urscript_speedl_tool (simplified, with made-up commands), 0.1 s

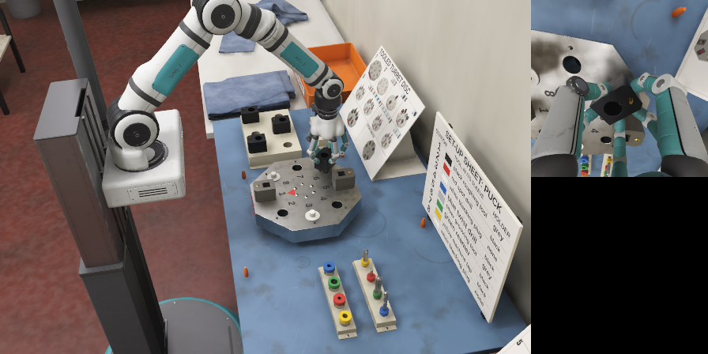R 124 1053 1359, 0 100 1, 81 1 -58, 43, tips 0 -32 147, 36 -12 146, 15 24 146, -16 23 145, -37 -13 146. Base. Camera 1192, -4 64 77, 100 6 0

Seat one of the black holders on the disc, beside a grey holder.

speedl(in_tool([0.003, -0.003, 0.015, 0.00, 0.00, 0.00]), a=5)
rq_move(210)
set_thumb([0.000, 0.000, 0.000])
set_index([0.000, 0.000, 0.000])
set_middle([0.000, 0.000, 0.000])
set_ring([0.000, 0.000, 0.000])
set_little([0.000, 0.000, 0.000])
set_base([0.000, 0.000, 0.00])
